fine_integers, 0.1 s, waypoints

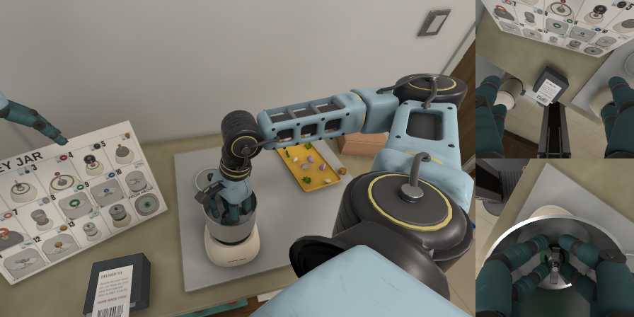R 322 -245 180, 3 18 -98, 100 0 3, 9, tips 19 -13 131, 19 12 131, -19 13 131, -19 -13 131. L 578 0 380, 0 0 -100, 0 -100 0, 112, tips 19 66 131, 19 -66 131, -19 -66 131, -19 66 131. Base. Head -46 46. Camera 109 -61 659, 47 -50 -72, -72 -69 0
32236,-24483,18049,-21404,-21389,-2343,913,1875,-1312,13122,1857,1221,13104,-1857,1301,13087,-1857,-1264,13104,57751,32,38004,-31390,-5,41,11170,1857,6609,13105,1857,-6610,13103,-1857,-6610,13103,-1857,6612,13102,0,0,0,-8098,8072

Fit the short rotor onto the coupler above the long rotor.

32232,-24508,18163,-21400,-21384,-2352,1271,1876,-1455,13153,1857,1401,13150,-1857,1416,13131,-1857,-1407,13149,57693,49,38055,-31403,-3,14,11170,1857,6609,13105,1857,-6610,13103,-1857,-6610,13103,-1857,6612,13102,-28,47,2,-8166,8077
